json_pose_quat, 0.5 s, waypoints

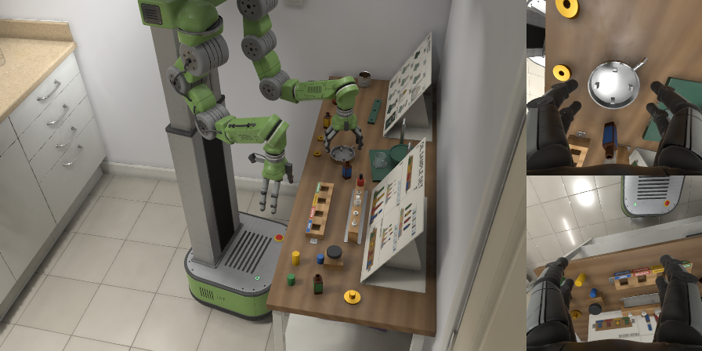R 345 -303 168, 0 0 -100, 0 100 0, 126, tips 18 -74 147, 18 74 147, -18 74 147, -18 -74 147. L 431 136 59, 0 0 -100, 89 47 0, 104, tips 19 60 147, 18 -60 147, -18 -60 147, -18 60 147. Base. Camera 875 -1453 1350, -34 67 -66, 91 40 -6
{"right": {"position": [0.345, -0.303, 0.168], "rotation": [0.001, 0.000, -1.000, 0.000], "gripper": 0.126, "thumb": [0.018, -0.074, 0.147], "index": [0.018, 0.074, 0.147], "middle": [-0.018, 0.074, 0.147], "ring": [-0.018, -0.074, 0.147]}, "left": {"position": [0.431, 0.136, 0.059], "rotation": [0.000, 0.517, 0.856, -0.001], "gripper": 0.104, "thumb": [0.019, 0.060, 0.147], "index": [0.018, -0.060, 0.147], "middle": [-0.018, -0.060, 0.147], "ring": [-0.018, 0.060, 0.147]}, "base": [0.000, 0.000, 0.000]}

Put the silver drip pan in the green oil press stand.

{"left": {"position": [0.431, 0.135, 0.017], "rotation": [-0.001, 0.524, 0.851, 0.000]}}
